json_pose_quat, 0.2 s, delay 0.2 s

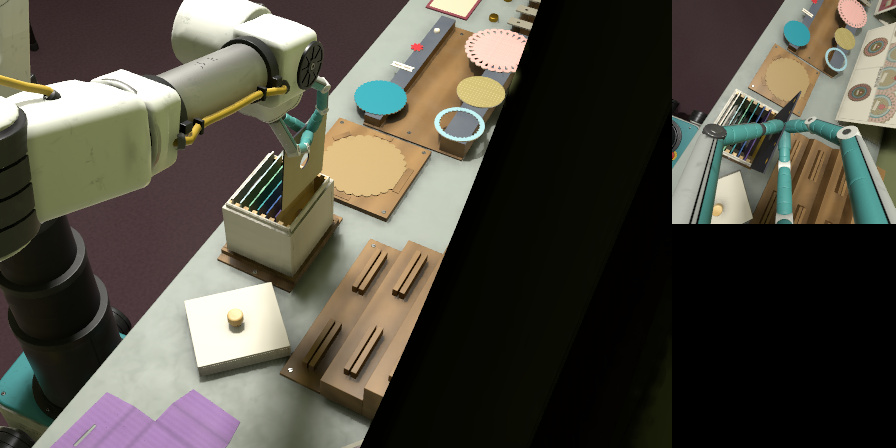R 389 161 239, 5 53 -85, 100 -8 2, 0, tips 0 -7 199, 5 4 199, -4 3 199. Base. Camera 742 -568 978, -26 61 -75, 91 41 1
{"arm": {"position": [0.389, 0.161, 0.239], "rotation": [0.183, -0.703, -0.655, -0.209], "gripper": 0.000, "thumb": [0.000, -0.007, 0.199], "index": [0.005, 0.004, 0.199], "middle": [-0.004, 0.003, 0.199]}, "base": [0.000, 0.000, 0.000]}

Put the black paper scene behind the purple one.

{"arm": {"position": [0.390, 0.160, 0.225], "rotation": [0.185, -0.700, -0.658, -0.208], "gripper": 0.004, "thumb": [0.000, 0.005, 0.195], "index": [-0.008, -0.005, 0.193], "middle": [0.008, -0.007, 0.193]}}
